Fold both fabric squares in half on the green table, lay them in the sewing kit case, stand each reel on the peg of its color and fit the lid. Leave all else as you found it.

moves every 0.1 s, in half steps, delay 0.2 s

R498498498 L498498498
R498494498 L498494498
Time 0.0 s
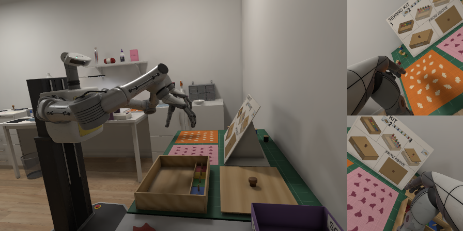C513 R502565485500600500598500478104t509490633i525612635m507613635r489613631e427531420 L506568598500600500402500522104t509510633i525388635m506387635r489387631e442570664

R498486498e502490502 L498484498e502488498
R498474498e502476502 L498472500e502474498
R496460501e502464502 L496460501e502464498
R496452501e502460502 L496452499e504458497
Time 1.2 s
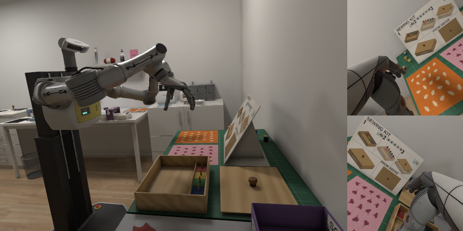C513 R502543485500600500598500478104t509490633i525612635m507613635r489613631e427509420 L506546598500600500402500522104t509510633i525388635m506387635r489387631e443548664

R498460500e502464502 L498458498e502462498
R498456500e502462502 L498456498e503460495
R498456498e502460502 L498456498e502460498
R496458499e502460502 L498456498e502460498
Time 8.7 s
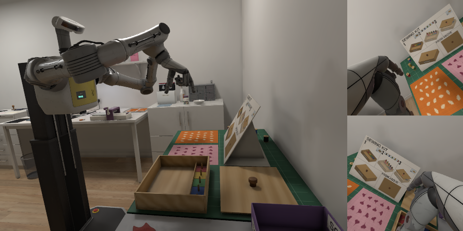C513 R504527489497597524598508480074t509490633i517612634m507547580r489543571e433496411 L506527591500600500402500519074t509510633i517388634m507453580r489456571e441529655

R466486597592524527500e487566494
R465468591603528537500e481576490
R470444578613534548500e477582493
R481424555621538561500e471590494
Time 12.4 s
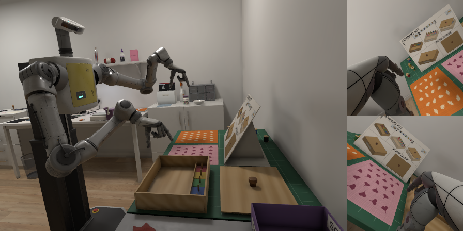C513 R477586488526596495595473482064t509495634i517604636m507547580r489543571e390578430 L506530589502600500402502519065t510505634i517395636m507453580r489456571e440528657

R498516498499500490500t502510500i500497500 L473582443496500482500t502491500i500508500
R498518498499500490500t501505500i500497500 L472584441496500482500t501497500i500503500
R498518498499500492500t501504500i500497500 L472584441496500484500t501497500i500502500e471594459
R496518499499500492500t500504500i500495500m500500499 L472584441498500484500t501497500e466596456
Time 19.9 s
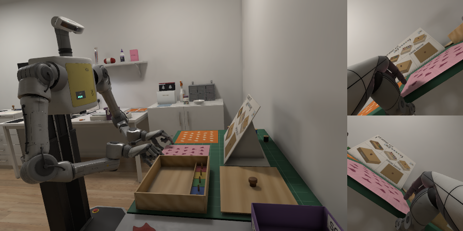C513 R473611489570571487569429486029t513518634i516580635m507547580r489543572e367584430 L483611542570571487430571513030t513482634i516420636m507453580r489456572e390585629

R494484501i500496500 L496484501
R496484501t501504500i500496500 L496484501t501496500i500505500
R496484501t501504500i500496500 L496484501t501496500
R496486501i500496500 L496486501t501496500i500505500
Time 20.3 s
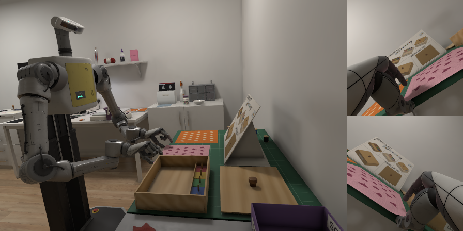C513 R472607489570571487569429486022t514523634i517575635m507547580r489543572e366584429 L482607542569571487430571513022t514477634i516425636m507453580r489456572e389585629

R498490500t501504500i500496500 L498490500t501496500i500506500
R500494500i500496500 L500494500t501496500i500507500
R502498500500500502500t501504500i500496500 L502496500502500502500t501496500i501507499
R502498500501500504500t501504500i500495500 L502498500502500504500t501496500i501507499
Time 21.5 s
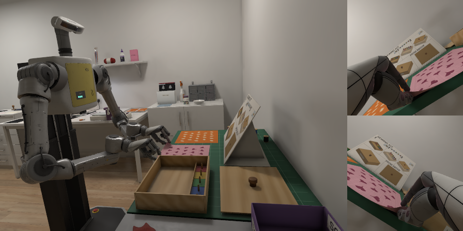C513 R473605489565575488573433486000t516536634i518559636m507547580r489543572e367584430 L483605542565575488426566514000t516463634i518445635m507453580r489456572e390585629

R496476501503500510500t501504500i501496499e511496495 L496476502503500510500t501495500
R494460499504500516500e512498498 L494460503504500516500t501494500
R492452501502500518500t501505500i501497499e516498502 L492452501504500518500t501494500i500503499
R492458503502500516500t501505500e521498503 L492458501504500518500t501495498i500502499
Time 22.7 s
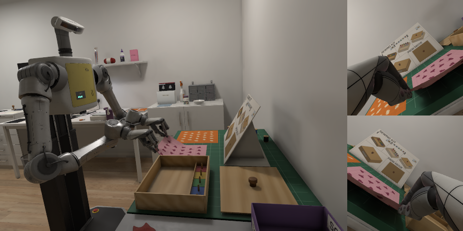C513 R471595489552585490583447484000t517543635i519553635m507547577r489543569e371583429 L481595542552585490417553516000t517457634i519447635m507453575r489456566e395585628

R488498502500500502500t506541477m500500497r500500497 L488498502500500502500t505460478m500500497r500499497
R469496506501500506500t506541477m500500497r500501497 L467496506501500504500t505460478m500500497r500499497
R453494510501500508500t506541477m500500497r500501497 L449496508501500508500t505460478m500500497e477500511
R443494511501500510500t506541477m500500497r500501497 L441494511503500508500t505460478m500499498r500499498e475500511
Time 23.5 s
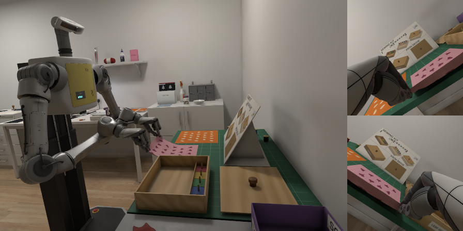C513 R457594492546589492587454483000t517544635i519554635m507548569r489545561e363585431 L467594545545589491413546517000t517457634i519447635m507452568r489454560e387585631

R445496511502502512500t506541477 L443496511503500510500t505460478e466500502
R451496510501500510500t506541477 L449496510503500508500t505460478e470500502
R465496506t506541477 L463496507501498506500t505460478e480500501
R482498502t506541477 Lt505460478e492500499
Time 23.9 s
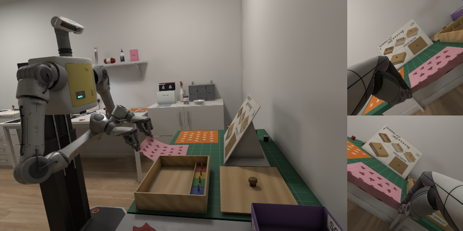C513 R445594494539592493590461482000t517544635i519554635m507549568r489546560e357587433 L454594547539592492410540517000t517457634i519447635m507451568r489453560e379585633

R496500501500500502500t506541477 L496498501500500502500t505460478
R500500500t506541477 L500500500t505460478
Rt506541477 Lt505460478
Rt506541477 Lt505460478
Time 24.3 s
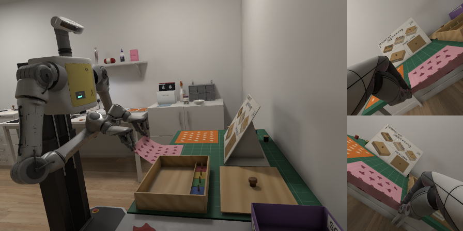C513 R442593495537593493591463482000t517544635i519554635m507549568r489546560e356587433 L451593548537593493409538517000t517457634i519447635m507451568r489453560e378585633

Rt506541477 Lt505460478
R496500501t506541477 Lt505460478
Rt506541477 L498500500t505460478
Rt506541477 Lt505460478
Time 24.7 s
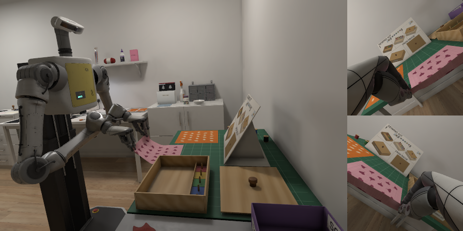C513 R442593495537593493591463482000t517544635i519554635m507549568r489546560e355587433 L451593548537593493409538517000t517457634i519447635m507451568r489453560e378585633

Rt506541477 Lt505460478
Rt506541477 Lt505460478
R502496500500500502500t506541477 L502496500500500502500t505460478
R524484495501500508500t506541477 L522484495503500508500t505460478
R547470490502500516500t506541477e572502513 L545470490504500516500t505460478
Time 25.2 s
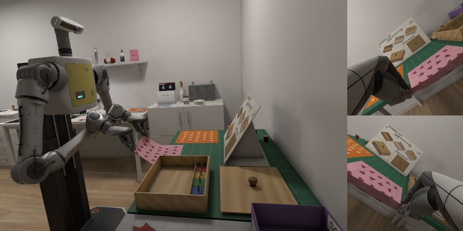C513 R442593495536593493591463482000t517544635i519554635m507549568r489546560e356587434 L451593548536593493409537517000t517457634i519447635m507451568r489453560e378585633

R569462487503500524500t506541477e601498519 L569464487505500526500t505460478
R581462484506500530500t506541477e614490524 L581464484506500530500t505460478
R587468483506500531500t506541477e614482524 L584470481506500531500t505460478
R587480483506500533500t506541477e608476523 L584482481508500533500t505460478
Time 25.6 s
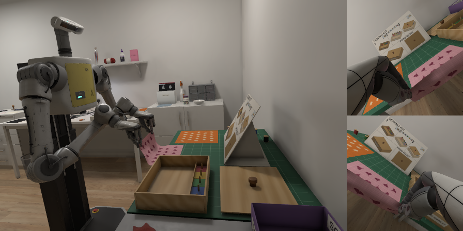C513 R455587492521598496596479481000t517544635i519554635m507549568r489546560e375586437 L464588545521598496404521518000t517457634i519447635m507451568r489453560e398587622

R587496483506500533500t506541477e597472520 L585496483508500533500t505460478
R585510483506500533500t505541477 L583510484506500533500t505460478
R579524484506500533500t505541477 L577524484506500533500t505460478
R569536485506500531500t505541477 L569534485506500533500t505460478
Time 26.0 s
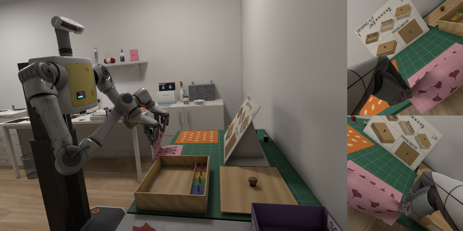C513 R473587489495600501598505481000t517544635i519554635m507549568r489546560e395581442 L481587542495600501402495519000t517457634i519447635m507451568r489453560e420582610

R555542489505500528500t505541477 L555538489505500528500t505460478
R543542491505502524500t505541477 L541540493505500524500t505460478
R531544492505502522500t505541477 L531544494504500520500t505460478
R525546493504500520500t505541477 L528544495503500520500t505460478
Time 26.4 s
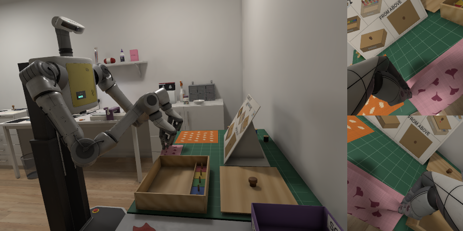C513 R485595487472596505594528482000t517544635i519554635m507549568r489546560e407576446 L493595540473596506406472518000t517457634i519447635m507451568r489453560e431578602

R523546493504500518500t505541477 L522544495502500518500t505460478
R520538496502500514500t505541477i508461475 L518536498504500514500t505460478
R510522499501500508500t505541477 L510522499503498508500t505460478
R500506500t505541477 Lt505460478
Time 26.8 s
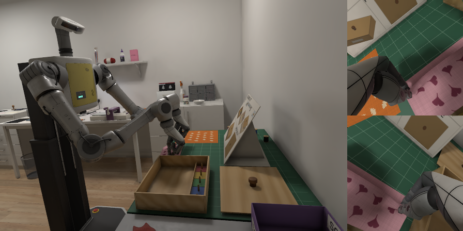C513 R490604485459591508589542483000t517544635i519554635m507549568r489546560e412573449 L498604539459591508411459517000t517457634i519447635m507451568r489453560e435575598

Rt505541477 Lt505460478
Rt505541477 Lt505460478
Rt505541477 Lt505460478
Rt505537480i507464478r500500501 Lt504463481i507535479m500500501
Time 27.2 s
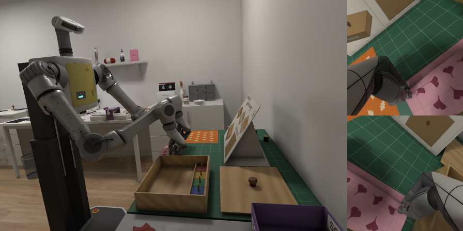C513 R490605485458590508589543483000t517544635i519554635m507549568r489546560e412573449 L498605539459591508411458517000t517456634i519447635m507451568r489453560e435575597

R502498500t502519490i503483491m500499504r500499504 L500498500t501481491i503517491m500501505r500502504
Rt499495498i499507499m500500508r500499507 Lt499504499i499490501m500501506r500503507
R502496500t497485500i497521501m500499510r500498509 L502496500t498514500i498482501m500502509r500504508
Rt497484501i497520501m500499508r500498507 Lt497516500i497480500m500501508r500502507
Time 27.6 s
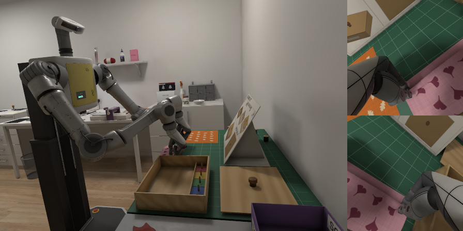C513 R490605485458591508589543483000t517543633i518555634m507548572r489545564e412573449 L499605539459591508411458517000t517457634i519445635m507452572r489455564e436575597

R502498500i498513501 L502498500t498512501i498487500m500500502r500500505
R502488500t500497500i500502500 L502488500t499503500i499497500m500499502
R502468498i500498500 L502468500
R500452502 L500452502
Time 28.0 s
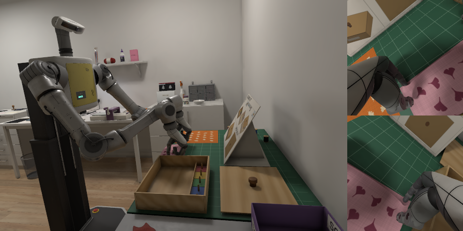C513 R491604485458590508589543483016t515528634i516574636m507547580r489543571e413572449 L499604539459591508411458517016t515472634i516427635m507453578r489457571e436574597

R501446508 L501446508
R500452518499500496500t500497500i500503500 L502452516499502496500t500503500i500498500e518486514
R498468531498500488500t499494500i500506500e509496505 L500468528497502488500t499506500i500494500
R496484551495500478500t499491500i500509500e497506508 L496486551496500480500t499509500i500491500
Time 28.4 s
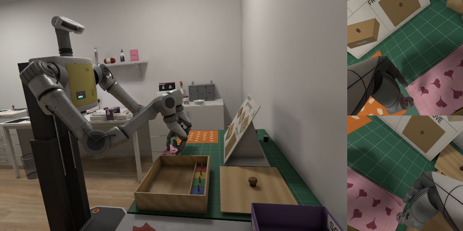C513 R492595487459591508589541483015t515529634i516573636m507547580r489543571e416570450 L500594540460591508410459517015t515471634i516427636m507453580r489457572e439572598

R493498575492500471500t498490500i500511500e495504505 L493498575495500472500t498510500i500489500
R490506594494500467500t498489500i500511500e493506511 L492506594494500467500t498511500i500489500
R488510598494500465500t498489500i500511500e499502510 L492510600494500465500t498511500i500490500
R488512600494500465500t499493500e509496511 L492512600494500465500i500493500
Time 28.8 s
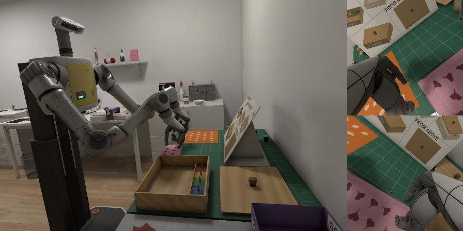C513 R492594501478598504596522481033t513517634i516585636m507547580r489543571e415571451 L500594554478598504404478518033t513483634i516415636m507453580r489457572e430576613

R490512598494500465500e516492518 L494512597494500465500
R492512598495498464500e511500537 L494512597494500465500
R490512598495498464500e503510552 L492512600494500465500
R490510596495500464500e500512563 L492512600491500463500
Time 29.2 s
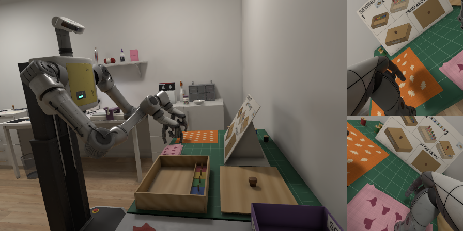C513 R491596523505600498598495481043t512510634i516592636m507547580r489543571e417571456 L500596575504600499402504519044t512490634i516408636m507453580r489457572e409578633

R490510596494500465500e499508569 L492512598491500463500
R492512596494500465500e499504573 L494514597493498463500
R492514596495500464500e501498574 L494514597493498463500
R491512588496498468500e514486565 L495514589494500467500
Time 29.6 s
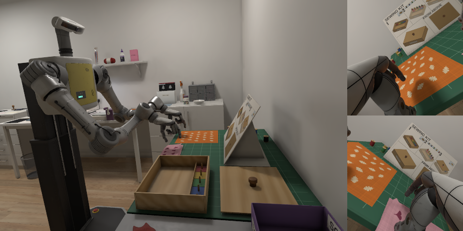C513 R490599544530595493593469482043t512510634i516592636m507547580r489543571e417573471 L500598596530595494407531518044t512490634i516408636m507453580r489457572e386577644

R493508569497498474500e525476551 L495512571495500472500
R495504543498500482500e523478535 L496510547498498482500
R498502516499500492500e512488517 L497504521499498492500
hold
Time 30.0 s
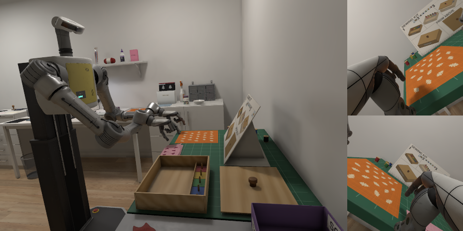C513 R490601559549587490585450484043t512510634i516592636m507547580r489543571e421569482 L500601612548587491414549517044t512490634i516408636m507453580r489457572e371576646

hold
hold
hold
hold
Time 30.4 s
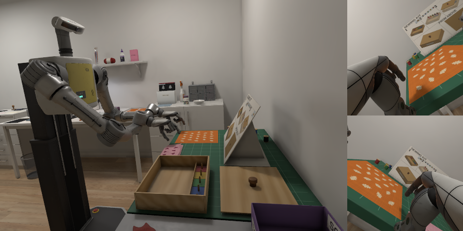C513 R490601559549587490585450484043t512510634i516592636m507547580r489543571e421569483 L500601612549587491415550516044t512490634i516408636m507453580r489457572e370577646

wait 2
R498516498t500501500e508494499 L500516498t500498500
R498534498t500506500i500496500m500500499r500500499e514488500 L500534498500500498500t500499500
R499540496t500500499i500500499m500501500r500500501e514486500 L500542498
R498540496t500501500i500498500r500500501e512486502 L498540496t500501500
R498532496t500497500i500501500m500500501e511488505 L498532496
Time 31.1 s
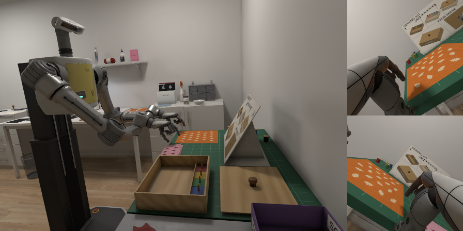C513 R490606559549586490585450484039t512513634i516590636m507547580r489543571e423567483 L500606612549586491415550516043t512489634i516408636m507453580r489457572e370579643

R498522498i500501500e509490505 L498524498
R498518498e509492505 L498518500
R498516500e507492505 L498516500
Re504494503 L498508498
